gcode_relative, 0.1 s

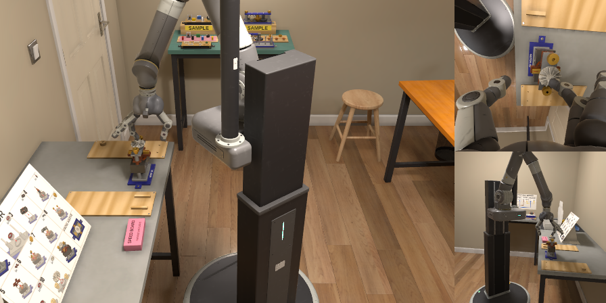R 354 233 1005, 4 5 -100, 58 81 6, 77, tips 0 -51 176, 30 124 157, 0 49 178, -30 122 159. Base. Camera -1010 835 1863, 69 -49 -54, -58 -82 -1

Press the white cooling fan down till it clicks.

G91 G1 X-0.4 Y-0.5 Z13.3 A0.0 B0.0 C0.0 S102.9
M100 (thumb) 0.0 -2.5 0.0
M100 (middle) 0.0 4.5 -0.3
